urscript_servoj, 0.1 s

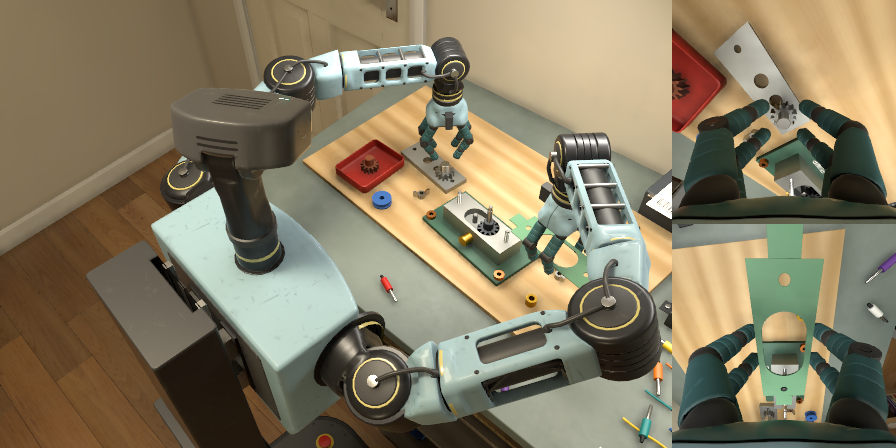R joints 115 39 -110 91 -71 86 53, 509 -178 141, 0 0 -100, -100 9 0, 54, tips 19 -34 131, 19 36 131, -19 35 131, -19 -35 131. L joints 98 23 -102 56 -79 87 -7, 607 180 86, 0 0 -100, 77 -64 0, 30, tips 19 23 131, 19 -23 131, -19 -23 131, -19 23 131. Torso joints 659. Base. Camera -168 -531 1033, 37 56 -75, 77 -63 -9
servoj([2.0041, 0.6748, -1.9204, 1.5895, -1.2402, 1.4979, 0.9295]) # right
rq_move(133) # right
set_thumb([0.019, -0.034, 0.131]) # right
set_index([0.019, 0.036, 0.131]) # right
set_middle([-0.019, 0.035, 0.131]) # right
set_ring([-0.019, -0.035, 0.131]) # right
servoj([1.7130, 0.4026, -1.7782, 0.9806, -1.3794, 1.5140, -0.1287]) # left
rq_move(187) # left
set_thumb([0.019, 0.023, 0.131]) # left
set_index([0.019, -0.023, 0.131]) # left
set_middle([-0.019, -0.023, 0.131]) # left
set_ring([-0.019, 0.023, 0.131]) # left
set_torso([0.659])
set_base([0.000, 0.000, 0.0000])

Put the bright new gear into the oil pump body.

rq_move(139) # right
set_thumb([0.019, -0.033, 0.131]) # right
set_index([0.019, 0.034, 0.131]) # right
set_middle([-0.019, 0.034, 0.131]) # right
set_ring([-0.019, -0.033, 0.131]) # right
servoj([1.7084, 0.4047, -1.7801, 0.9858, -1.3820, 1.5075, -0.1261]) # left
set_index([0.019, -0.022, 0.132]) # left
set_base([0.000, 0.000, -0.0005])
